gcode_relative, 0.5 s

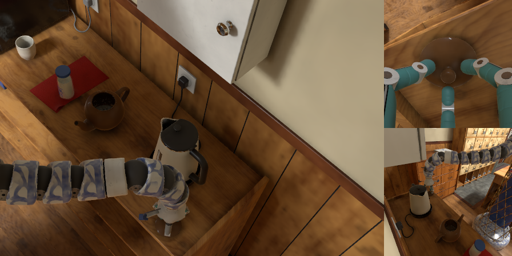R 774 -574 39, 0 0 -100, 79 61 0, 38, tips 0 -27 147, 23 13 147, -23 13 146. Camera 328 -906 1459, 44 31 -84, 69 -71 10

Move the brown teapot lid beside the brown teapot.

G91 G1 X0.0 Y0.0 Z0.0 A0.0 B0.0 C0.0 S19.9
M100 (thumb) 0.0 5.8 0.0
M100 (index) -3.3 -2.7 0.0
M100 (middle) 4.1 -3.2 0.1
